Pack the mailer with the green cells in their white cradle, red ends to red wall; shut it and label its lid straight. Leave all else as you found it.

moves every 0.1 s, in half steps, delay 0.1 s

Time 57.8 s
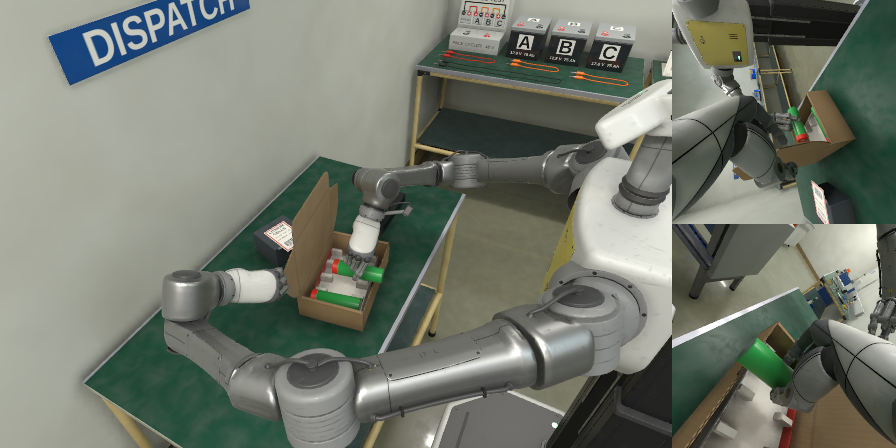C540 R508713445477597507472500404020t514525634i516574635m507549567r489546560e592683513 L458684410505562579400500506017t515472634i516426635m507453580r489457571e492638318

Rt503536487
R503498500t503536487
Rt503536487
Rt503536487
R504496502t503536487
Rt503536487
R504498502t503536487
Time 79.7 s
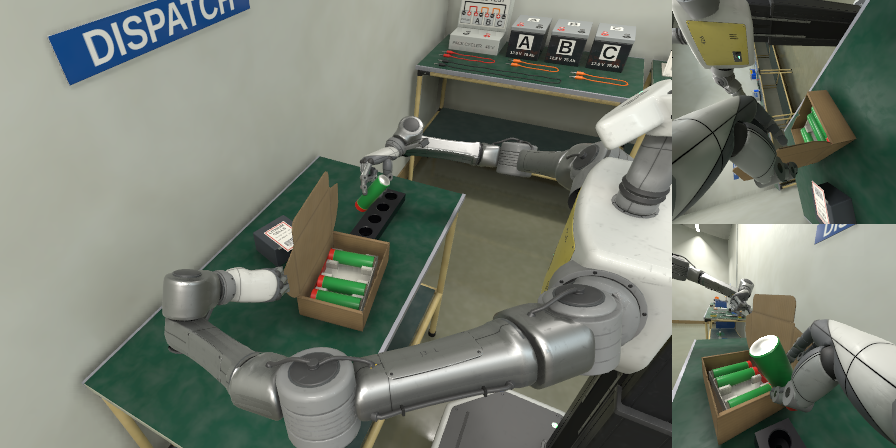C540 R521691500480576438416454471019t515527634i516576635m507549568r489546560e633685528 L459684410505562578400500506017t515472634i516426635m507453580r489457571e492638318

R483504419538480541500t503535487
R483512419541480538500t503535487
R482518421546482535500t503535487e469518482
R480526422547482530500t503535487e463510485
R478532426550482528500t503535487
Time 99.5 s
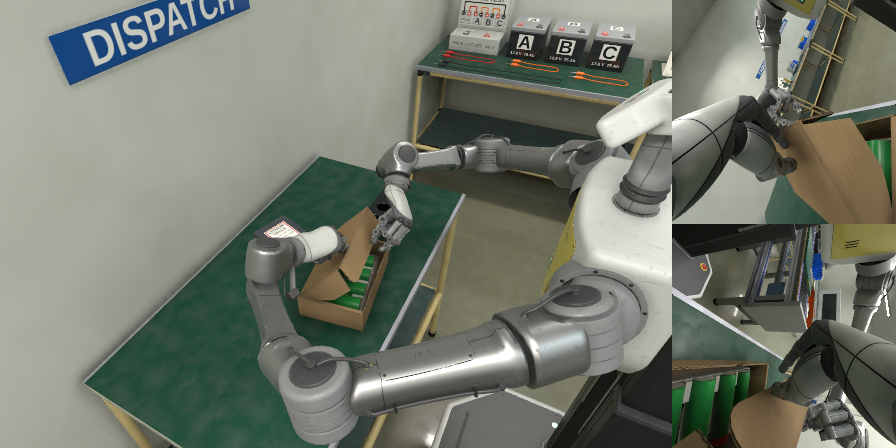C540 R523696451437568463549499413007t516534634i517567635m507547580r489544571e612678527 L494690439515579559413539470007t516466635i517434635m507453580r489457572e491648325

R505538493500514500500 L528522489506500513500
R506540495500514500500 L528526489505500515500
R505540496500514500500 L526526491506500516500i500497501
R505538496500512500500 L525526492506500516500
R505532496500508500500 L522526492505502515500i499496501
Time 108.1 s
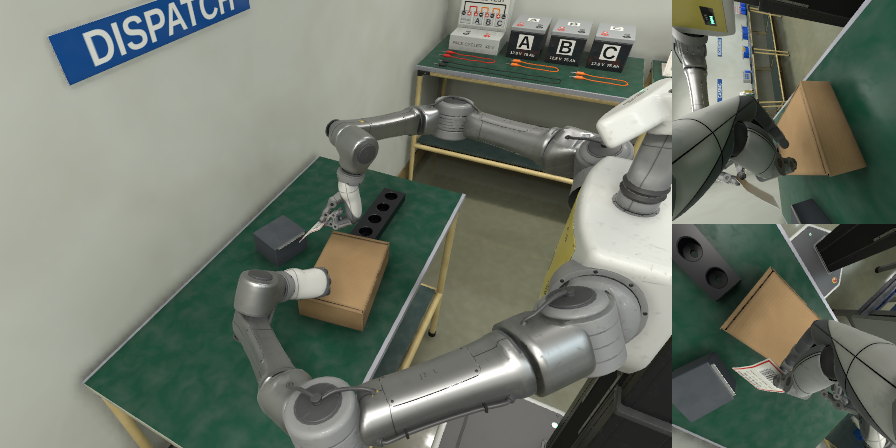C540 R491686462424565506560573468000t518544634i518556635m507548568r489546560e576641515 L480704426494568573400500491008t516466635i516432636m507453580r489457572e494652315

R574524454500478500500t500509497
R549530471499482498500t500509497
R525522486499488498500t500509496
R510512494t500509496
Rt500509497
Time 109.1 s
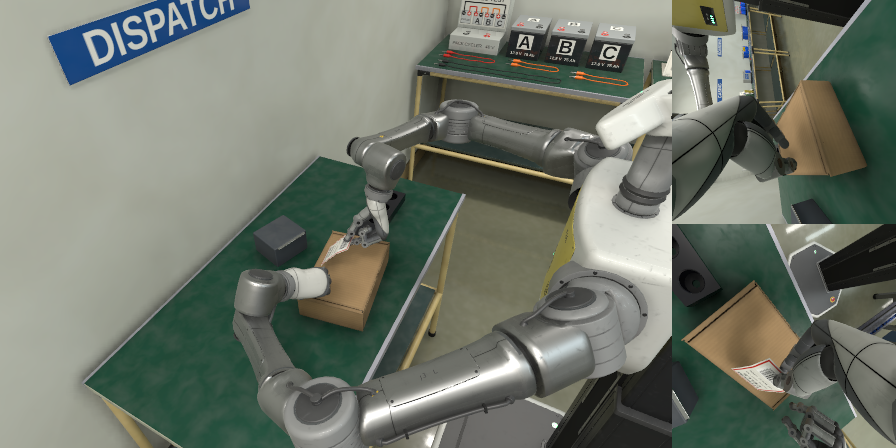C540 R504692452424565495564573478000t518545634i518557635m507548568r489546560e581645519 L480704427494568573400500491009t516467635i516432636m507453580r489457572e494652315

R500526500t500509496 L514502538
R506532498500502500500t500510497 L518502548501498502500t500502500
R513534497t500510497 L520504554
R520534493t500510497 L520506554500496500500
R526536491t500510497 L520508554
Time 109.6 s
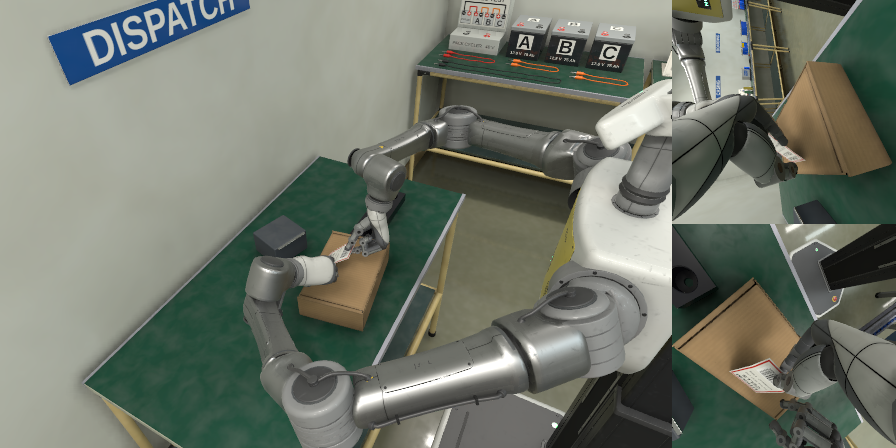C540 R505700452424565495564573477000t518545634i518557635m507548568r489546560e581649518 L484706439492568573401500489016t515472634i517427635m507453580r489457572e493654323

R529540491t500509496 L522510553
R525540492t500509496 L520510554501498502500
R517534496t500509496 L519512550
R513524497t500510497 L518516542500498500500
R509514498t500510497 L514522528
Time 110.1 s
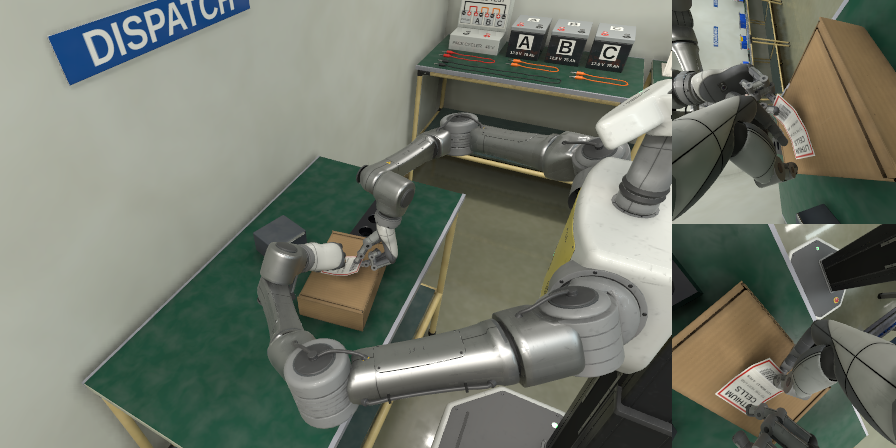C540 R510710450424565495564573477000t518544633i518556635m507548568r489546560e584655519 L488710453491568573401500487016t515473634i517427635m507453580r489457572e492658335

Rt500510497 L508528512
Rt500510497 L503526500
R502498499t500510496 L502516499
Rt500510496 L502508499
Rt500509496
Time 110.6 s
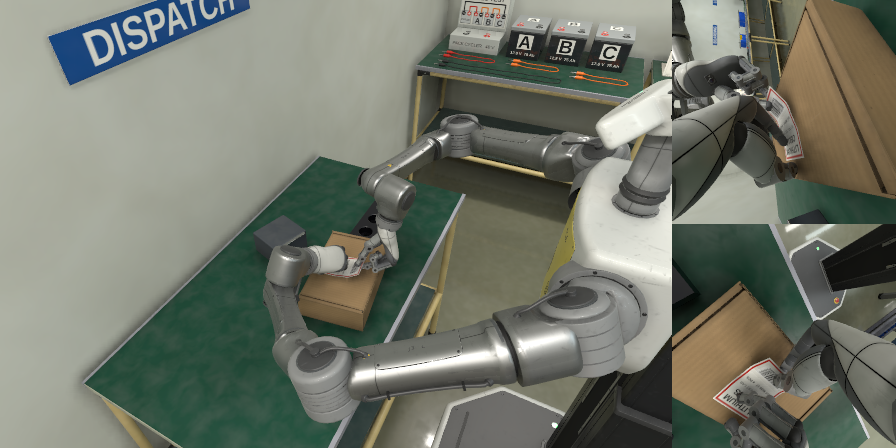C540 R511712450424565495564573477000t518545634i518557635m507548568r489546560e584657519 L490715456491568573401500487016t515473634i516427635m507453580r489457572e493662339

Rt499509497 Li500499501
Rt499510497 Li500498501
Rt499510497
Rt500505498i501496498
Rt500500499i500499500
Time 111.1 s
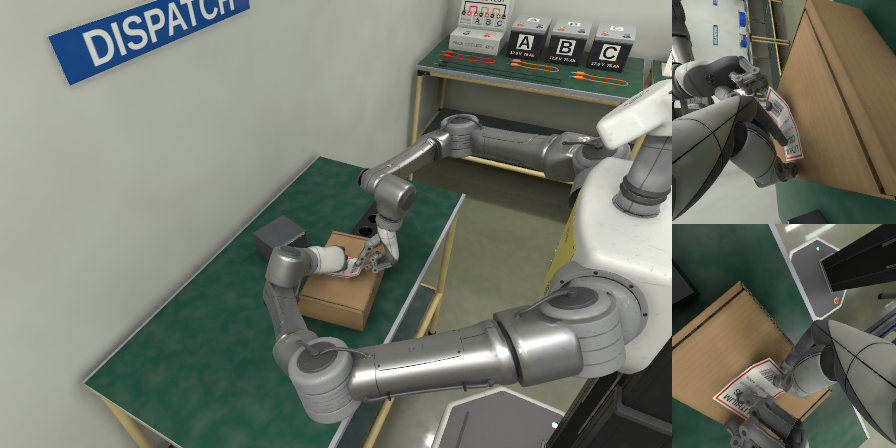C540 R511712450424565495564573477000t518545634i518557635m507548568r489546560e584657519 L490715456491568573401500487016t515473634i516428635m507453580r489457572e493662339

Rt500499500i500501500 Li501497501
Rt500499500
Rt500499500i500501500
Rt500499500i500502500
Rt499495500i499506500m500500501r500500501 Li500497501
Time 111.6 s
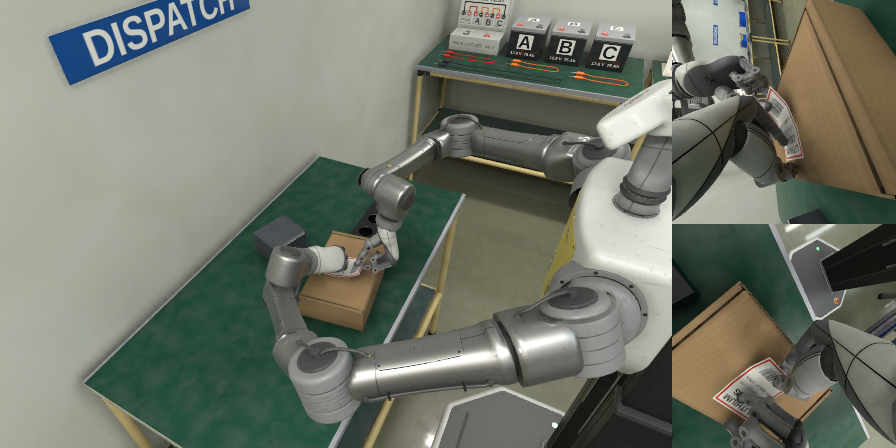C540 R511712450424565495564573477000t517543634i518558635m507548568r489546560e584657519 L490715456491568573401501487016t515473634i516427635m507453580r489457572e493662339

Rt499494500i499509500m500500502r500498505 Li500496501
Rt499494500i498510500m500499507r500497507
Ri498508501m500499504r500497507
R510498496i498506501m500497505r500499506
R520496493t500499501i499505501m499499504
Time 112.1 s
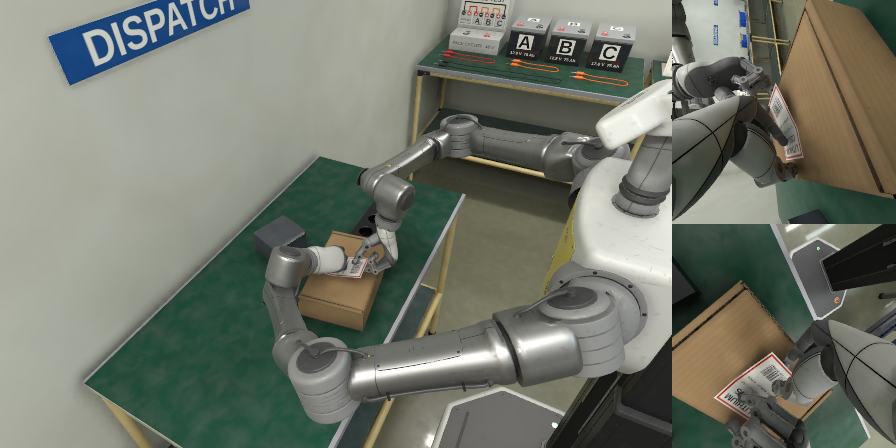C540 R511712450424565495564573477005t516536634i517567635m507547574r489543568e584657519 L489715456491568573401501487017t515473634i516427636m507453580r489457572e493662339

R538494489t500499501m499499504
R556492486500496500500r500500501 Li501499500
R562498489500490500500i500497500m500500502
R561504497500482500500i500496500m500501502 Li501500499
R552520502500476500500 Li501500500
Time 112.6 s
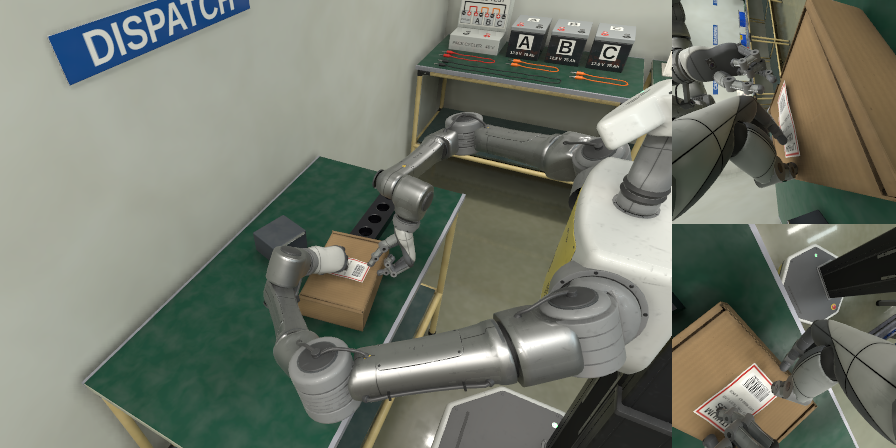C540 R523711447424565491565573481007t516535635i516570636m507546578r489543571e588657522 L490715456491568573401500487018t515473634i516424636m507453580r489457572e493662339

R543540500499474498500i500498500 Li501501500
R524550498499478498500 L503504497498498501500i501502500
R506552500500484500500 L506504498
R497542503500490500500 L513504494498496501500i501502500
R494524502500494500500 L525504489498492501500i501502500
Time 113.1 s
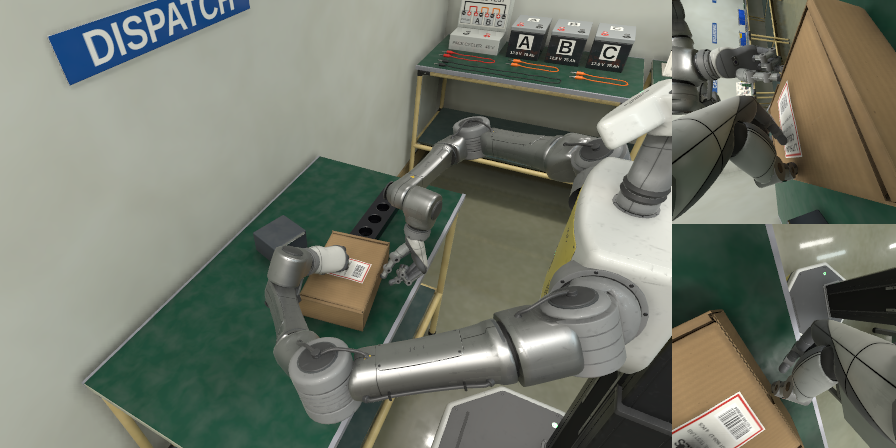C540 R530723447427565477568573493006t516535635i516567636m507547580r489543571e595662525 L490715456489568573401500485017t515473634i516426635m507453580r489457572e493662339

R497510500 L538504486498490501500
R500504500 L548504482498488501500
L551506482498486501500i500497501
L555506481497486500500t501493499
Rt500499500 L558506479497486500500t501490499i500500501
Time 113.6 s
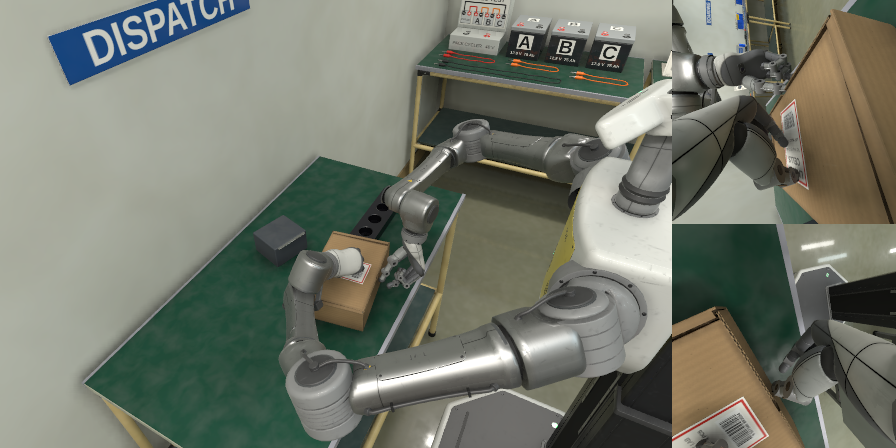C540 R529726447428565475568573494005t516535634i516567636m507547580r489543571e596664525 L500716453480568571403499474019t514477634i516430635m507453580r489457572e493660331

L554506480499486498500t501491498i501504499m500500498r500499497
R503494503 L550500481499486498500t500493499m500500496r500500497
R508490509 L545490479500488500500t500495499i500503499r500500497
R518476524 L535466470500492500500t500499500i500497501m500500497r500500497
R532458543 L515436456t499505501i499492502m500500502r500500503
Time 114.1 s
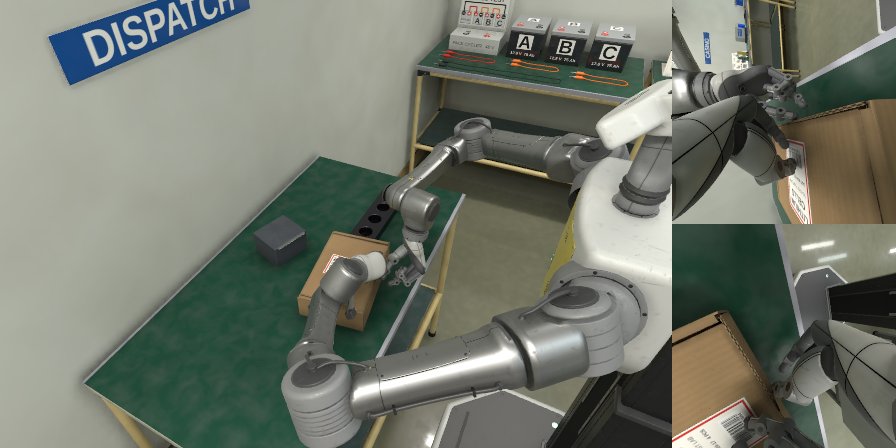C540 R530724448428565475568573494006t516534634i516567636m507547580r489543571e597664525 L512715447472568567408499462007t516467633i517434634m507453576r489457568e492654326

R543442558 L502422438m500501504
R543430568 L493428419
R540426574 L490442406m500500502
R537426576 L486454398e539470398
R532432580e580434526 L483462398
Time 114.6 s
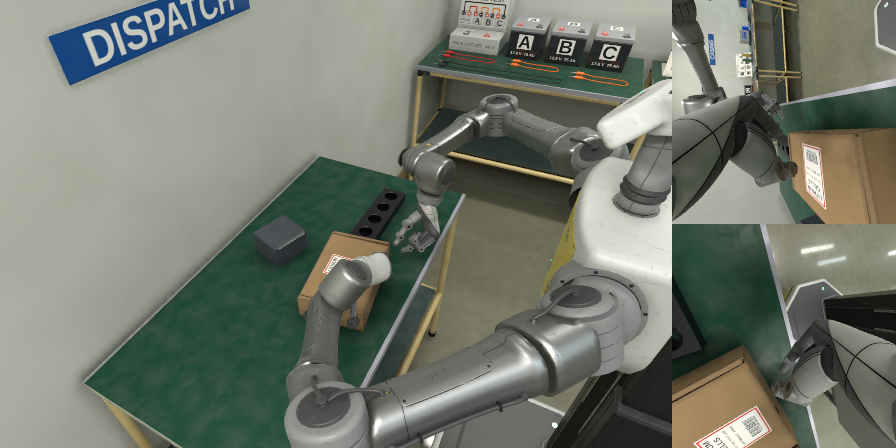C540 R540707466428565475568573494006t516534634i516567636m507547580r489543571e614651536 L511697427471568567408499461016t515472634i516426636m507453580r489457571e496640306

R526440586e579440519 L483470404
R517456578 L485482418
R508478559 L487492442
R502492536 L490496467
R499498514 L495498485
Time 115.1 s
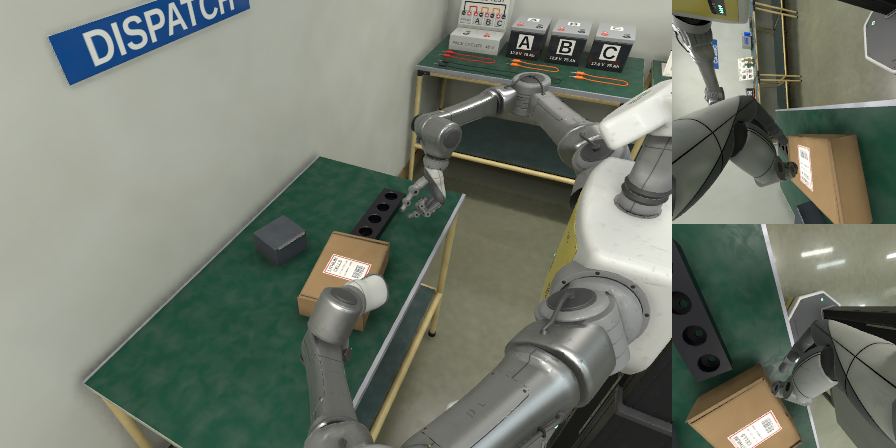C540 R545695485428565475568573494006t516534634i516567636m507547580r489543571e634638540 L507692406471568567408499461016t515472634i516426636m507453580r489457571e508634284

hold
hold
hold
hold
hold
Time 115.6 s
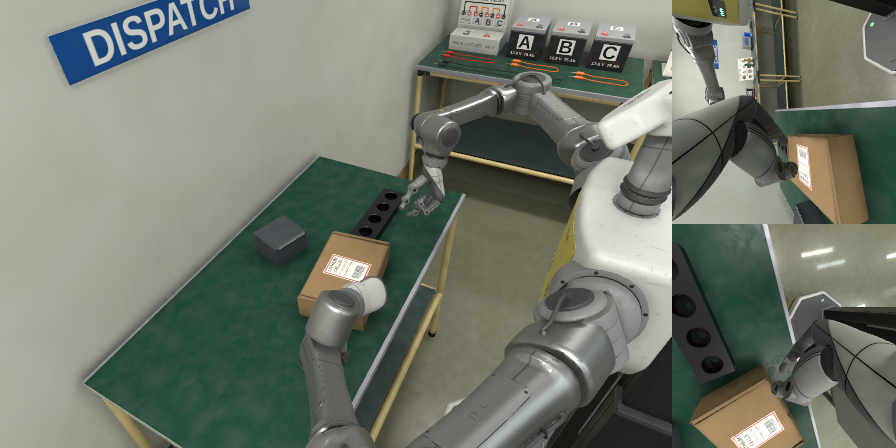C540 R545695486428565475568573494006t516534634i516567636m507547580r489543571e635637541 L506692405471569567408499461016t515472634i516426636m507453580r489457571e509633282

hold
hold
hold
hold
hold
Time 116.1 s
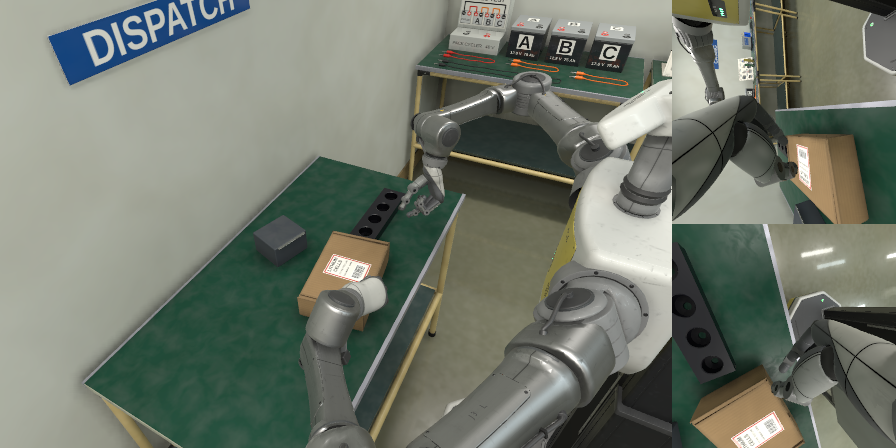C540 R545695486428565475568573494006t516534634i516567636m507547580r489543571e635637541 L506692405471569567408499461016t515472634i516426636m507453580r489457571e509633282

hold
hold
hold
hold
hold
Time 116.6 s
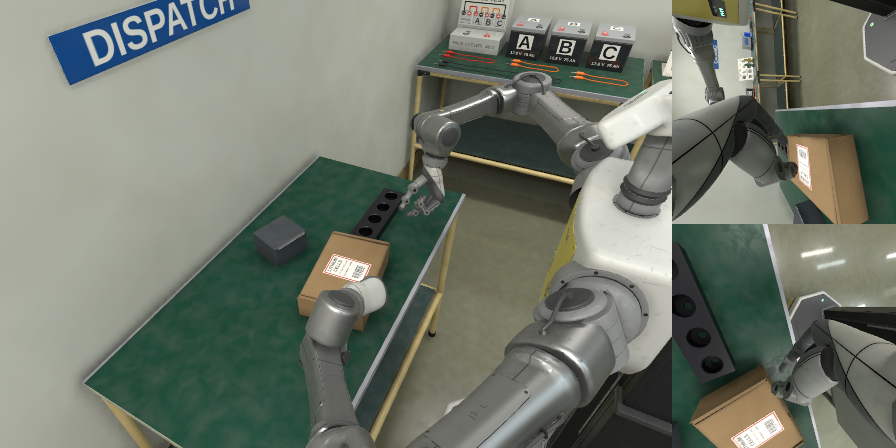C540 R545695486428565475568573494006t516534634i516567636m507547580r489543571e635637541 L506692405471569567408499461016t515472634i516426636m507453580r489457571e509633282

done
